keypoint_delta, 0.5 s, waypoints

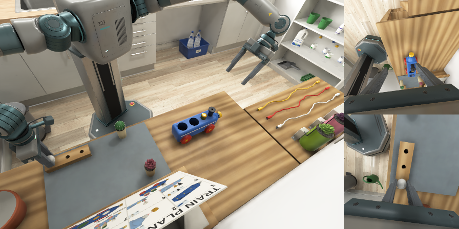R -435 665 290, 0 100 0, 48 0 -88, 32. L 349 504 679, -49 83 -27, 48 0 -87, 99. Base. Camera 1506, 5 77 63, 100 -7 0

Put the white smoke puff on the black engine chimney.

R563441523505500491496499507 L500500500 B500500500
